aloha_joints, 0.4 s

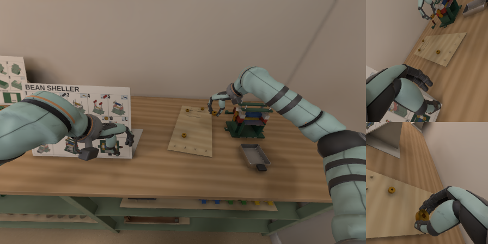R joints 66 71 -33 94 109 -86 29, 583 -286 165, 0 0 -100, 86 51 0, 18, tips 13 22 104, 20 52 106, 6 53 105. L joints 74 56 -40 124 101 -99 69, 459 85 162, 0 0 -100, -76 65 0, 30, tips 12 -18 105, 20 -61 105, 5 -61 105. Torso joints 204. Base. Camera 174 -23 476, 75 -22 -63, -24 -97 4
[1.299, 0.980, -0.695, 2.172, 1.770, -1.735, 1.206, 0.37, 0.012, -0.018, 0.105, 0.020, -0.061, 0.105, 0.005, -0.061, 0.105, 1.150, 1.245, -0.572, 1.649, 1.898, -1.505, 0.514, 0.22, 0.013, 0.022, 0.104, 0.020, 0.052, 0.106, 0.006, 0.053, 0.105, 0.204, 0.000, 0.000, 0.000]

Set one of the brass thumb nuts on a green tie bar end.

[1.299, 0.979, -0.695, 2.171, 1.770, -1.735, 1.206, 0.37, 0.012, -0.019, 0.105, 0.020, -0.061, 0.105, 0.005, -0.060, 0.105, 1.222, 1.273, -0.487, 1.267, 2.281, -1.773, 0.006, 0.03, 0.015, 0.038, 0.100, 0.018, 0.042, 0.103, 0.005, 0.047, 0.102, 0.204, 0.000, 0.000, 0.000]
